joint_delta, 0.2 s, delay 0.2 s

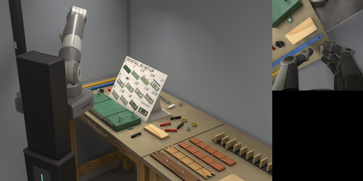R joints -27 56 23 76 -41 63 -85, 563 434 114, 0 -1 -100, -54 84 0, 29, tips 0 -27 176, 30 25 178, 0 25 178, -30 25 178. Torso joints 881. Base. Camera -1190 -1150 1053, 78 48 -40, 52 -85 0

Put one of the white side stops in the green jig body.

R487543501449489507462501t500500500i500500500m500500500r500500500 B500500500
